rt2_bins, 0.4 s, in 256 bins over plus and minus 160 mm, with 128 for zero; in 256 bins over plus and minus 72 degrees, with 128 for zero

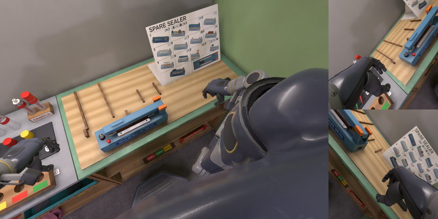R 312 -405 113, 2 -8 -100, 96 28 0, 25, tips 15 19 124, 15 75 125, 7 43 74, -10 40 66, -22 39 60. L 363 224 186, 0 -1 -100, -93 38 0, 38, tips 15 -21 124, 24 -74 125, 6 -73 125, -10 -40 66, -21 -39 59. Base. Head -30 60. Camera 90 -33 681, 43 -25 -87, -50 -87 0

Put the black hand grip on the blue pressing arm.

0 143 59 119 132 129 113 189 128 128 128 128 128 128 128 128 128 128 128 128 128 128 128 128 128 128 128 128 128 155 128 128 128 128 128 128 128 128 128 128 128 128 128 128 128 128 128 128 128 128
